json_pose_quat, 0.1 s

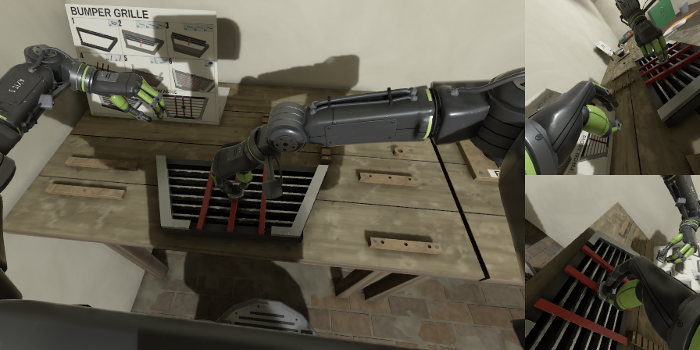R 383 105 67, 9 1 -100, -3 100 1, 11, tips 14 33 124, 23 58 125, 6 59 125, -10 40 66, -21 39 60. L 545 340 117, 7 -42 -90, -15 89 -43, 24, tips 15 -27 124, 24 -66 126, 6 -66 125, -10 -40 66, -21 -39 60. Base. Head 6 55. Camera 91 9 544, 57 6 -82, 11 -99 0
{"right": {"position": [0.383, 0.105, 0.067], "rotation": [0.043, -0.017, 0.999, 0.006], "gripper": 0.011, "thumb": [0.014, 0.033, 0.124], "index": [0.023, 0.058, 0.125], "middle": [0.006, 0.059, 0.125], "ring": [-0.010, 0.040, 0.066], "little": [-0.021, 0.039, 0.060]}, "left": {"position": [0.545, 0.340, 0.117], "rotation": [0.020, -0.081, 0.972, -0.218], "gripper": 0.024, "thumb": [0.015, -0.027, 0.124], "index": [0.024, -0.066, 0.126], "middle": [0.006, -0.066, 0.125], "ring": [-0.010, -0.040, 0.066], "little": [-0.021, -0.039, 0.060]}, "base": [0.000, 0.000, 0.000], "head": [0.106, 0.961]}

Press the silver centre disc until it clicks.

{"right": {"position": [0.386, 0.101, 0.066], "rotation": [0.043, -0.018, 0.999, -0.002], "gripper": 0.039, "thumb": [0.016, 0.019, 0.124], "index": [0.023, 0.078, 0.125], "middle": [0.006, 0.072, 0.125]}, "left": {"position": [0.547, 0.341, 0.116], "rotation": [0.019, -0.081, 0.972, -0.218], "thumb": [0.015, -0.027, 0.125], "ring": [-0.010, -0.040, 0.065], "little": [-0.021, -0.039, 0.059]}}
